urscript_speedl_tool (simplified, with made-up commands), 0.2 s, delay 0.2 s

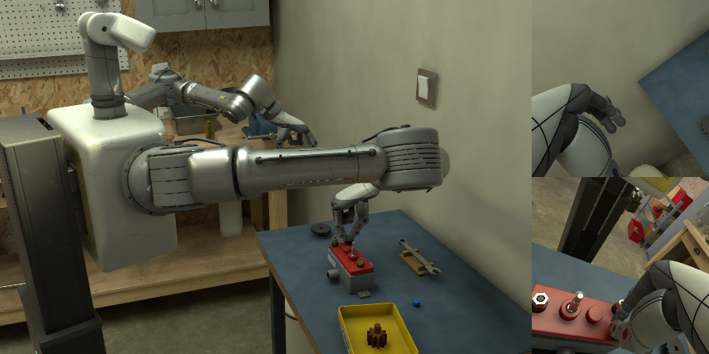R 179 606 1107, 0 100 -2, -99 0 11, 0, tips 18 47 131, 19 56 134, 7 48 68, -11 47 60. L 67 510 1414, 0 100 0, -96 0 -27, 69, tips 12 -8 134, 25 -93 136, 7 -93 135, -11 -43 71. Base. Camera 692, -1 37 93, 100 4 0

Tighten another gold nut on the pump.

right: speedl(in_tool([0.005, -0.001, -0.002, -0.01, 0.02, 0.01]), a=5)
right: rq_move(255)
right: set_thumb([0.010, -0.017, -0.004])
right: set_index([0.005, 0.012, 0.005])
right: set_middle([0.000, 0.000, 0.000])
right: set_ring([0.000, 0.000, 0.000])
left: speedl(in_tool([-0.002, 0.001, 0.000, 0.00, 0.00, 0.00]), a=5)
left: rq_move(86)
left: set_thumb([0.000, 0.000, 0.000])
left: set_index([0.000, 0.000, 0.000])
left: set_middle([0.000, 0.000, 0.000])
left: set_ring([0.000, 0.000, 0.000])
set_base([0.000, 0.000, 0.00])
